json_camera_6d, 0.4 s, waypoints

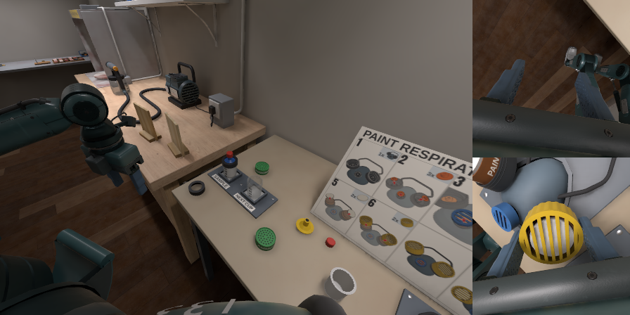R 398 378 223, -24 55 80, 97 8 24, 69. L -266 68 453, 0 77 63, 94 22 -27, 66. Base. Head 23 38. Camera 1352, 0 -78 -62
{"right": {"position": [0.398, 0.378, 0.223], "rotation": [-0.071, -0.830, 0.553, 0.967, 0.079, 0.242], "gripper": 0.069}, "left": {"position": [-0.266, 0.068, 0.453], "rotation": [0.351, -0.593, 0.724, 0.936, 0.222, -0.272], "gripper": 0.066}, "base": [0.000, 0.000, 0.000], "head": [0.401, 0.672]}

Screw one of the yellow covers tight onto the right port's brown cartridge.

{"right": {"position": [0.397, 0.379, 0.223], "rotation": [-0.131, -0.833, 0.538, 0.959, 0.030, 0.280], "gripper": 0.080}, "left": {"position": [-0.266, 0.068, 0.453], "rotation": [0.351, -0.586, 0.731, 0.936, 0.227, -0.268], "gripper": 0.066}, "base": [0.000, 0.000, 0.000], "head": [0.401, 0.672]}
